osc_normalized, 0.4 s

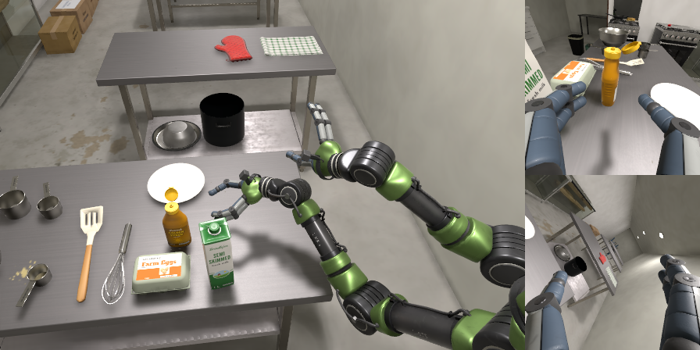R 646 469 367, 94 34 0, 13 -38 91, 126, tips 0 -75 145, 12 74 147, -12 74 147. L 626 708 143, -10 94 -31, 99 11 0, 74, tips 0 46 146, 12 -45 147, -12 -45 147. Camera -81 669 943, 71 -10 -70, -12 -99 1

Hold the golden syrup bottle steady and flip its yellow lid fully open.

done
